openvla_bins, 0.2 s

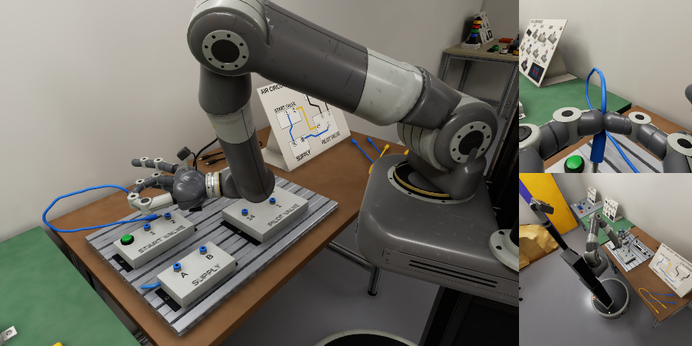R -292 46 786, -100 9 0, -5 -49 87, 0, tips 0 -13 160, 30 94 176, 0 7 161, -30 95 176. Base. Camera 590, -1 -87 -50

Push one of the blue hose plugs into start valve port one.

128 128 128 128 128 128 0 128 128 128 128 128 128 128 128 128 128 128 128 128 128 128
